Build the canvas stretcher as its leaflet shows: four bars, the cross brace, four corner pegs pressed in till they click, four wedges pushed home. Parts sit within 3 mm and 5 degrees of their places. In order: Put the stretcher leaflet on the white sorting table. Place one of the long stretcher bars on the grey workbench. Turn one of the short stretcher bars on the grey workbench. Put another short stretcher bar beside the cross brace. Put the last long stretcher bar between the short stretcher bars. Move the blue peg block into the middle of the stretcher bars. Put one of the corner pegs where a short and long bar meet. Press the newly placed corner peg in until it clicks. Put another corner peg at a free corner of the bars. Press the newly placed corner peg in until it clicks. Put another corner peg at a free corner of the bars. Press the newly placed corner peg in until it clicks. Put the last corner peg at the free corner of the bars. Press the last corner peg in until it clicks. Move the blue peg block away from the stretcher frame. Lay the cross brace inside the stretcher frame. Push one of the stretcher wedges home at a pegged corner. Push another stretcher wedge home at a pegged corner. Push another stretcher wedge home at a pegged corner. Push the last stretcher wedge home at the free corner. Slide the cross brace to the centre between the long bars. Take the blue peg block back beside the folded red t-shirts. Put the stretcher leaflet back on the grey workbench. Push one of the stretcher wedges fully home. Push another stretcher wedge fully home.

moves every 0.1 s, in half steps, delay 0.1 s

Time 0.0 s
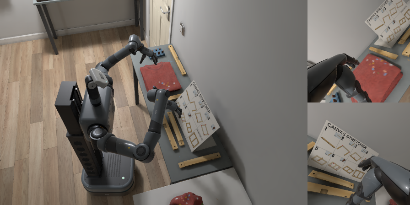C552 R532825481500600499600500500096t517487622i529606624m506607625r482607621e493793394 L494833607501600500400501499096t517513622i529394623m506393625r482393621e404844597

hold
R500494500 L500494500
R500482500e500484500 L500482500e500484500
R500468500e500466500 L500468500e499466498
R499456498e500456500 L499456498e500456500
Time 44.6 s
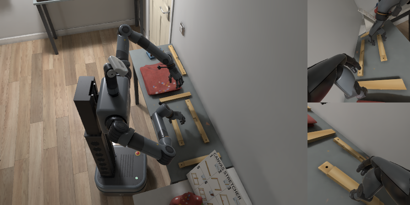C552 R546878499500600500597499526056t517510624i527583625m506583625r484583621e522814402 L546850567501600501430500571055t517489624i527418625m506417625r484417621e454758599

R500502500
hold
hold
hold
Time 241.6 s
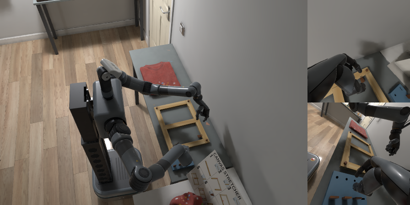C552 R549872426502600501514499599006t517530624i525563625m506544575r487540567e488777354 L588853489475569432407463497018t517478624i526430625m506456575r487460567e492836543

R472508462497504503500 L504496500
R487506482499502503500
R497504493
hold
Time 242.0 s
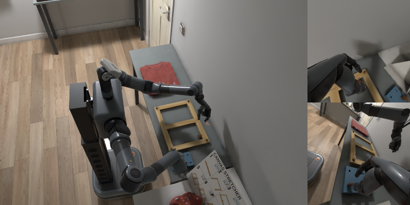C552 R541873416500600500518500598006t517530624i525563625m506544575r487540567e480773352 L590851489474566429408462498018t517478624i526430625m506456575r487460567e494834543

L498500501498500501500
hold
hold
hold
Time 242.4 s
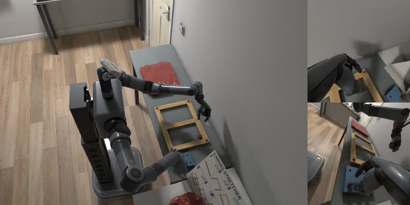C552 R541873416500600500518500598006t517530624i525563625m506544575r487540567e480773352 L590851489474565429408461499018t517478624i526430625m506456575r487460567e494834543

R502514499
R501530497502498499500
R499534498
R499526498
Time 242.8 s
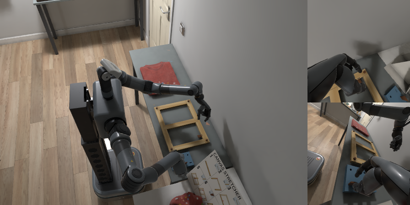C552 R541876416500600501517499599006t517530624i525563625m506544575r487540567e482775352 L590851489474565429408461499018t517478624i526430625m506456575r487460567e494834543

R500514500
L500500500
hold
hold
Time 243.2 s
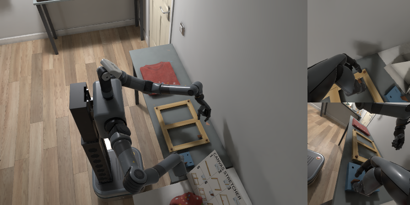C552 R542880416500600501517499599006t517530624i525563625m506544575r487540567e483776352 L590851489474565429408461499018t517478624i526430625m506456575r487460567e494834543

Rt500505500i500496500
hold
Rt500505500i500496500
Rt500504500i500496500
Rt500504500i500496500
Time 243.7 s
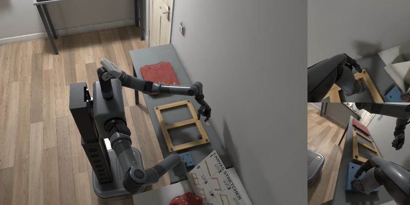C552 R542880416500600501517499599000t517535624i525558625m506544575r487540567e483776352 L590851489474565429408461499018t517478624i526430625m506456575r487460567e494834543

Rt500504500i500496500
Rt500505500i500495500
Rt500502500i500497500
Rt501504498i500496498m500500499r500500499
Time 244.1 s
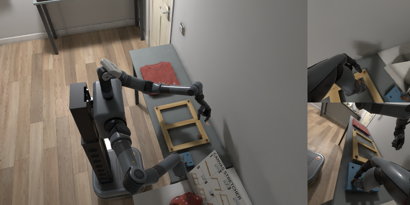C552 R542880415500600501517499599000t516539624i524555626m506544575r487540567e483776352 L590851489474565429408461499018t517478624i526430625m506456575r487460567e494834543

Rt501506497i499494497m500500497r500500497
hold
Rt501507498i499493498m500500497r500500497
Rm500500497r500500497
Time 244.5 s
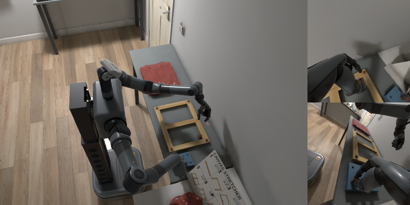C552 R542880415500600501517499599000t516539623i524554625m506544572r487540564e483776352 L590851489474565429408461499018t517478624i526430625m506456575r487460567e494834543

R498500501m500500497r500500497
Rm500500497r500500497
R500496500 L498504495
R500488500t502507498m500500497r500501498 L493514484
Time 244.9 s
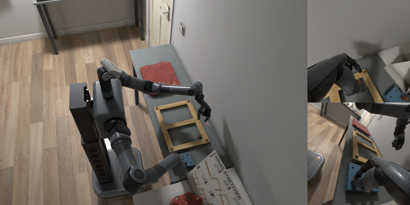C552 R541880416500600501517499599000t516539623i524553625m506544568r487540560e483776352 L590851489474565429408461499018t517478624i526430625m506456575r487460567e494834543

R500482500 L490522474
R499480498 L489524470e494504505
R500472500 L489524472e494502511
R501458502 L492522477
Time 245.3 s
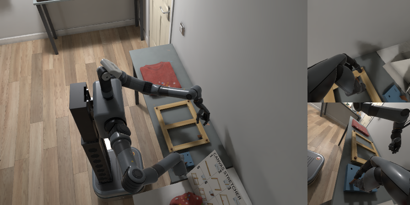C552 R541876415500600501517499599000t516539623i524554625m506544566r487541559e482775352 L588856483474565429408461499018t517478624i526430625m506456575r487460567e492836543

R508446512503504501500 L493516484
R522446529509508505500 L497506493
R540460550515512509500 L498502496
R557480566518518511500
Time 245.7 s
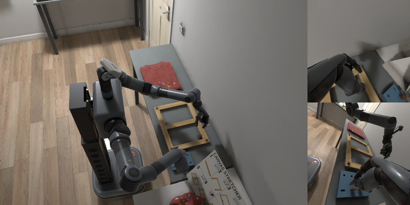C552 R545865420498600505521495598000t516539623i524554625m506544566r487541559e480772352 L586859480474565429408461499018t517478624i526430625m506456575r487460567e491837543

R566492578522520514500e566532520
R565496580524522513500
R565496580523522512500
R563496579524522509500
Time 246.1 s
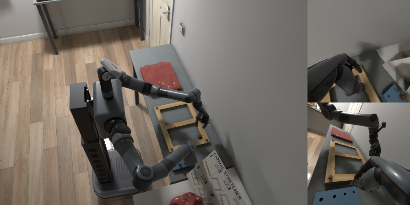C552 R559863437490597522537483591000t516540623i524554625m506544566r487541559e493778356 L587859480474565429408461499018t517478624i526430625m506456575r487460567e491837542

R562498577524522509500
R564498577526522508500
R564498577525522506500e546542538
R564498578525522506500e542546540
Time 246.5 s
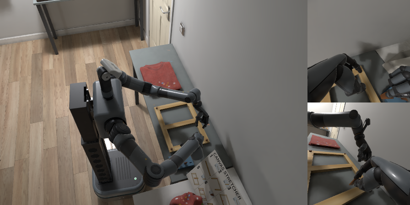C552 R573862455488590542553470580000t516540623i524554625m506544566r487541559e505788363 L587859480474565429408461499018t517478624i526430625m506456575r487460567e491837542

R556498569522520505500e531548534
R540500550517516503500e521538528
R525500530512510501500
R512500512
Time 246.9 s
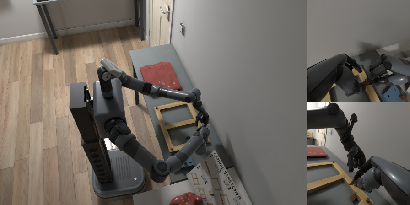C552 R584861469490583555563462567000t516540623i524554625m506544566r487541559e513797371 L587859480474565429408461499018t517478624i526430625m506456575r487460567e491837542

R503500503502502499500
hold
hold
hold
L497504497494494496500
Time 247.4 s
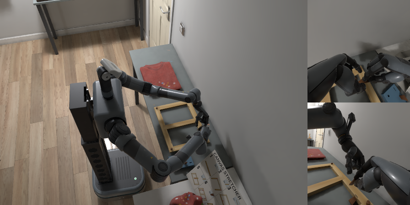C552 R585861470491582557564461566000t516540623i524554625m506544566r487541559e513798373 L587859480474565429408461499018t517478624i526430625m506456575r487460567e491837542

L493510494489488494500
R498500501 L491512491489490496500
L492512488494494496500
L496512486497496497500e489510501
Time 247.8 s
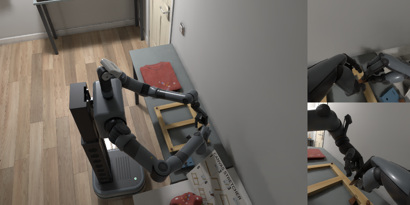C552 R585861470491582557564461566000t516540623i524554625m506544566r487541559e513798373 L586861479480561424407464495018t517478624i526430625m506456575r487460567e487841542

L495512485e496504506
hold
L499502498
hold
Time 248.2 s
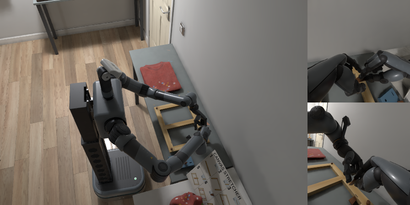C552 R585862470491582557564461566000t516540623i524554625m506544566r487541559e513799373 L585863476482561423407465494018t517478624i526430625m506456575r487460567e486843543

hold
Lt500497500i500502500
Lt500495500i499504500
Lt500495500i499504500
Lt500495500i499505500
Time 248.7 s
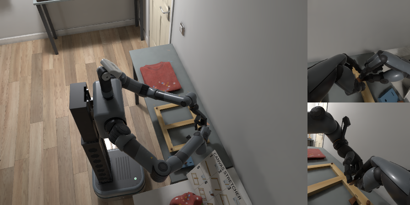C552 R585862470491582557564461566000t516540623i524554625m506544566r487541559e513799373 L585863476482561422407465494013t517474624i525433625m506456575r487460567e486843543

Lt500496500i500505500
Lt500496500i499505500
Lt500501500i499505500
Rt503506499i499493497m500501499r500501499 Lt500499500i500501500
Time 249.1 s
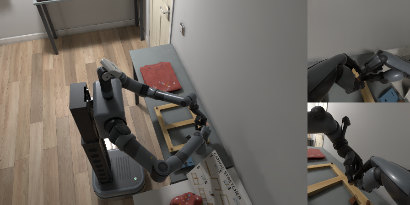C552 R585862470491582557564461566000t516540623i524554625m506544566r487541559e513799373 L585863476482561422407465494007t516471624i525438625m506456575r487460567e486843543

Lt501494499i500504499
Lt501489497i499507497m500500497r500500497
Lt501488496i499509496
Lm500500497r500500497
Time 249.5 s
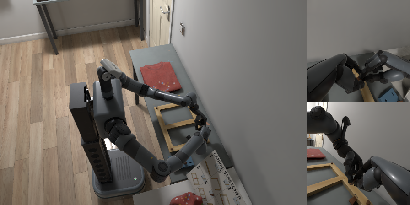C552 R585862470491582557564461566000t517539624i524554625m506545565r487542558e513799373 L585863476482561422407465494005t516469623i525439625m506456573r487459565e486843543

Lt502489497i499510497m500500497r500500497
Lm500500497r500500497
Lt503490498m500500497r500500497
Rt502505499i500494498
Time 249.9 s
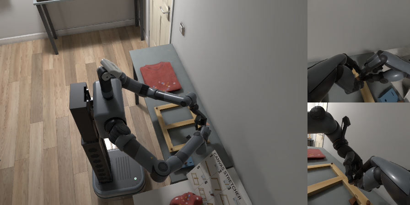C552 R585862470491582557564461566000t517540624i524554625m506545565r487542558e513799373 L585863476482561422407465494005t515469623i525439625m506456569r487459561e486843543

Rt501502499i500498499 Lm500500497r500499497
Rt500499500i500501500
Ri500501500
Rt500498500i500502500 Lt503489497m500500497r500499498
Rt500497500i500502500
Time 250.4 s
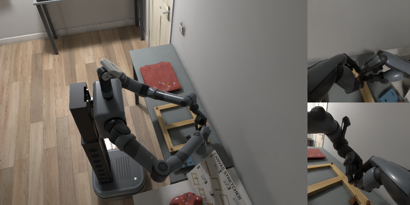C552 R585862470491582557564461566000t516538624i524556625m506545565r487542558e513799373 L585863476482561422407465494005t516469623i525439625m506456566r487458558e486843543

Rt500494500i500505500m500500502r500499501
Rt500494500m500499505r500499505
Rm500500506r500499505
Rm500500506r500499506
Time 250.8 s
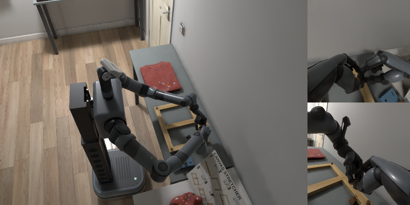C552 R585862470491582557564461566003t516532624i525560625m506544568r487541561e513799373 L585863476482561422407465494005t516469623i525439625m506456563r486458556e486843543

Ri500501500m500500505r500499504
hold
Rr500500502
Rm500500501r500500501
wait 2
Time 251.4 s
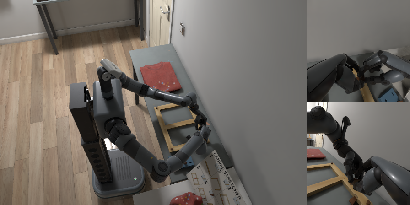C552 R585862470491582557564461566005t516531624i525561625m506544575r487540567e513799373 L585863476482561422407465494005t516469623i525439625m506456563r486458556e486843543

L498516510
R501498497 L495532522502502499500
R502486490 L492528535509512496500
R502474486497500499500 L490514540516522493500
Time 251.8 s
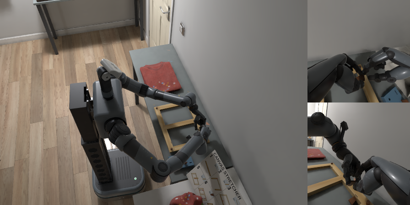C552 R585861470491582557564461566005t516531624i525561625m506544575r487540567e513799372 L584867479481562424406465496005t516469623i525439625m506456563r486458556e485843544

R507484501490494498500 L489506543520526491500
R509504520482488495500 L487504543523528492500
R512518536477484493500 L487502543522528490500
R513524543473482493500 L487502543522528490500
